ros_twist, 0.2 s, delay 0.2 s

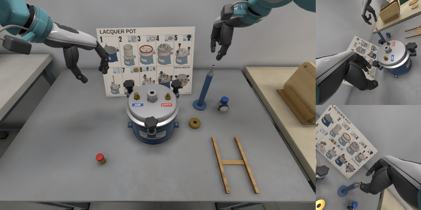R 599 -187 1039, -1 0 -100, 99 13 -1, 17, tips 15 24 124, 16 69 125, 6 44 74. L 499 176 1033, 0 0 -100, -71 70 0, 42, tips 15 -18 125, 21 -75 125, 4 -75 125. Base. Head 0 50. Camera 177 0 1280, 64 0 -77, 0 -100 0

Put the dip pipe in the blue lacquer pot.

right_twist: {linear: {x: 0.003, y: -0.005, z: -0.074}, angular: {x: 0.03, y: 0.01, z: 0.02}}
right_gripper: {position: 0.017}
right_thumb: {thumb_x: 0.000, thumb_y: 0.000, thumb_z: 0.000}
right_index: {index_x: 0.000, index_y: 0.000, index_z: 0.000}
right_middle: {middle_x: 0.000, middle_y: 0.000, middle_z: 0.000}
left_twist: {linear: {x: 0.000, y: 0.000, z: 0.000}, angular: {x: 0.00, y: 0.00, z: 0.00}}
left_gripper: {position: 0.042}
left_thumb: {thumb_x: 0.000, thumb_y: 0.000, thumb_z: 0.000}
left_index: {index_x: 0.000, index_y: 0.000, index_z: 0.000}
left_middle: {middle_x: 0.000, middle_y: 0.000, middle_z: 0.000}
cmd_vel: {linear: {x: 0.000, y: 0.000}, angular: {z: 0.00}}
head: {pan: 0.00, tilt: 0.00}
